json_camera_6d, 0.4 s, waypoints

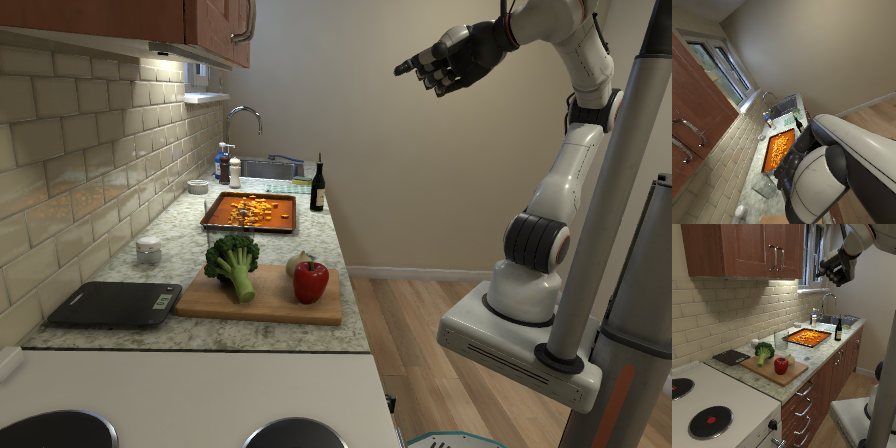R 139 -318 817, -92 33 21, 13 -25 96, 0, tips 30 63 114, 25 66 176, 9 62 106, -15 57 94, -32 55 85. Camera 483, 9 -94 -32
{"arm": {"position": [0.139, -0.318, 0.817], "rotation": [-0.374, -0.909, -0.182, 0.134, -0.247, 0.960], "gripper": 0.000, "thumb": [0.030, 0.063, 0.114], "index": [0.025, 0.066, 0.176], "middle": [0.009, 0.062, 0.106], "ring": [-0.015, 0.057, 0.094], "little": [-0.032, 0.055, 0.085]}}

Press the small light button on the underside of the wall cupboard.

{"arm": {"position": [0.037, -0.286, 0.844], "rotation": [-0.430, -0.887, 0.168, 0.000, 0.186, 0.983], "gripper": 0.000, "thumb": [0.030, 0.063, 0.114], "index": [0.025, 0.068, 0.177], "middle": [0.009, 0.062, 0.106], "ring": [-0.015, 0.057, 0.094], "little": [-0.032, 0.055, 0.085]}}
